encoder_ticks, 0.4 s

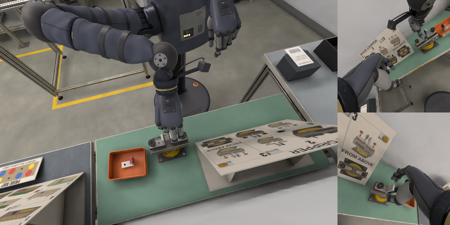R joints -32 128 43 120 82 -69 83, 507 -271 195, 1 0 -100, 94 -35 1, 47, tips 15 16 124, 23 78 125, 7 78 125, -10 40 66, -21 40 58. L joints 128 13 -78 115 95 -94 93, 354 -54 293, 0 0 -100, -98 20 0, 19, tips 15 -23 124, 15 -71 125, 7 -43 74, -10 -41 66, -22 -39 59. Torso joints 617. Camera 677 -334 668, -43 12 -90, 42 90 -8
1687,3508,2539,3415,2983,1257,2988,47,15,16,124,23,78,125,7,78,125,-10,40,66,-21,40,58,3500,2201,1158,3357,3127,984,3105,19,15,-23,124,15,-71,125,7,-43,74,-10,-41,66,-22,-39,59,617

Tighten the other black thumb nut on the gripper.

1854,3286,2525,3461,3027,1132,2758,70,15,4,124,23,90,125,7,89,125,-10,40,66,-21,39,60,3500,2202,1159,3357,3128,983,3104,19,15,-23,124,15,-71,125,7,-43,73,-10,-41,66,-21,-39,59,616
